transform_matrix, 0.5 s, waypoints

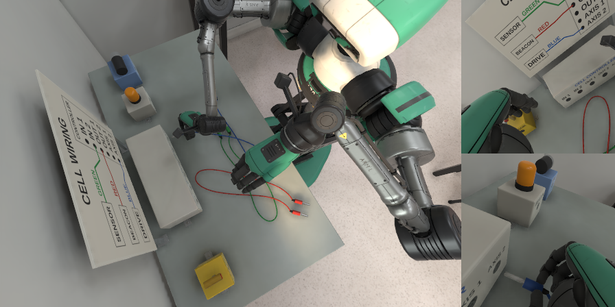R 579 -133 36, 36 0 -93, 0 -100 0, 2, tips 18 35 106, 18 58 108, 7 45 63, -10 43 56, -22 42 51. L 462 156 296, 0 0 -100, -100 0 0, 96, tips 15 12 123, 21 -106 124, 4 -106 125, -13 -107 122, -28 -104 102. Base. Camera 583 254 814, -15 -28 -95, -88 47 0
right matrix: 0.931 -0.002 0.365 0.579 -0.003 -1.000 0.002 -0.133 0.365 -0.003 -0.931 0.036; gripper: 0.002; thumb: 0.018 0.035 0.106; index: 0.018 0.058 0.108; middle: 0.007 0.045 0.063; ring: -0.010 0.043 0.056; little: -0.022 0.042 0.051
left matrix: 0.001 -1.000 -0.001 0.462 -1.000 -0.001 0.000 0.156 0.000 0.001 -1.000 0.296; gripper: 0.096; thumb: 0.015 0.012 0.123; index: 0.021 -0.106 0.124; middle: 0.004 -0.106 0.125; ring: -0.013 -0.107 0.122; little: -0.028 -0.104 0.102
base: 0.000 0.000 0.000

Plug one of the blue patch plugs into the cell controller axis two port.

right matrix: 0.928 0.000 0.372 0.582 -0.004 -1.000 0.009 -0.134 0.372 -0.010 -0.928 0.033; gripper: 0.000; thumb: 0.019 0.037 0.105; index: 0.019 0.055 0.106; middle: 0.007 0.044 0.065; ring: -0.010 0.043 0.057; little: -0.021 0.041 0.052
left matrix: 0.000 -1.000 0.000 0.462 -1.000 0.000 0.000 0.156 0.000 0.000 -1.000 0.296
